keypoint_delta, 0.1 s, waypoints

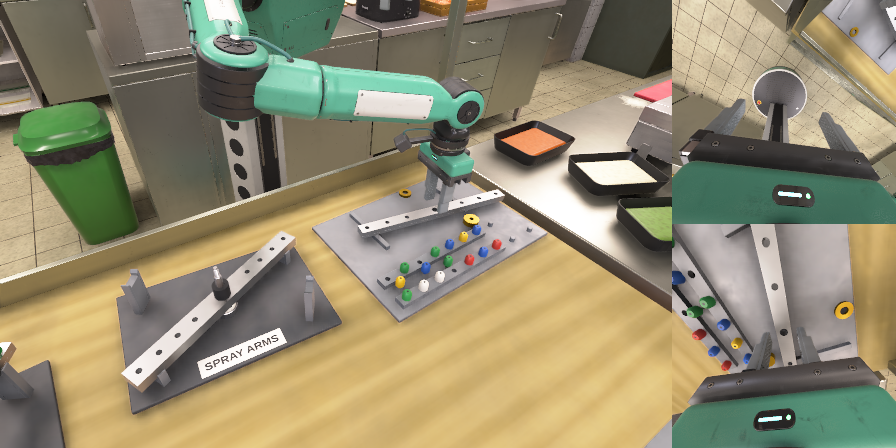R 211 492 656, 1 100 -1, -38 1 92, 38. L 142 197 1020, 0 100 -1, -56 0 -83, 110. Base. Camera 549, 1 65 76, 100 -1 0

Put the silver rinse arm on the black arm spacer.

R502518500500500500500500500 L500500499499501502499500502 B501500500
